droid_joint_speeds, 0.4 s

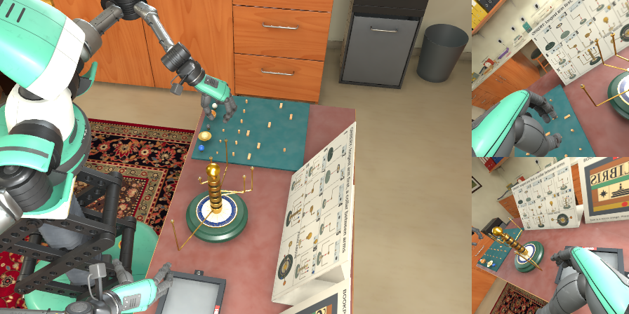R joints 107 133 -107 127 -45 59 -172, 296 -336 924, -8 88 -48, 96 -5 -27, 96, tips 15 -12 123, 21 106 124, 4 106 125, -13 107 122, -28 104 102. L joints 116 58 -100 127 64 -69 65, 491 123 944, 1 -1 -100, -98 18 -1, 25, tips 15 -27 124, 24 -67 126, 6 -67 125, -10 -40 66, -22 -39 59. Torso joints 189. Base. Camera 493 -870 1869, 3 67 -74, 100 -7 -2

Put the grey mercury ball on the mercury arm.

[0.00, 0.00, 0.00, 0.00, 0.00, 0.00, 0.00, 0.00, 0.000, 0.000, 0.000, 0.000, 0.000, 0.000, 0.000, 0.000, 0.000, 0.000, 0.000, 0.000, 0.000, 0.000, 0.000, -0.24, 0.80, -0.19, 0.34, -0.25, 0.43, -0.54, 0.74, 0.000, 0.000, 0.000, 0.000, 0.000, 0.000, 0.000, 0.000, 0.000, 0.000, 0.000, 0.000, 0.000, 0.000, 0.000, 0.000, 0.000, 0.000, 0.000]
